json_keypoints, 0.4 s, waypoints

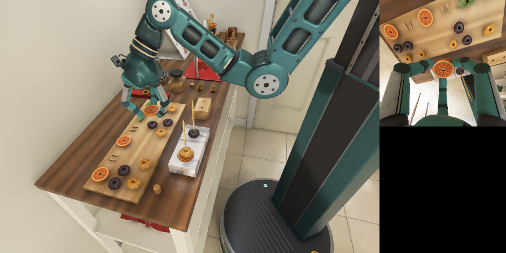R 448 -177 999, 1 0 -100, -100 -10 -1, 44, tips 0 -30 152, 27 16 152, -26 15 152. Base. Camera 478 296 1356, -20 -70 -69, -94 34 -7
{"arm": {"points": [446.7, -176.5, 1119.3, 479.8, -173.9, 999.6, 415.8, -180.2, 999.0], "thumb": [0.0, -29.7, 151.9], "index": [27.1, 15.6, 152.1], "middle": [-26.3, 15.2, 151.8]}, "base": [0.0, 0.0, 0.000]}

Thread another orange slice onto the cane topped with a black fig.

{"arm": {"points": [396.1, -176.6, 1152.0, 421.1, -177.2, 1032.1, 371.8, -176.7, 1031.9], "thumb": [0.0, -24.5, 150.3], "index": [19.4, 10.8, 149.8], "middle": [-19.8, 11.0, 149.7]}, "base": [-0.2, 0.0, 0.000]}
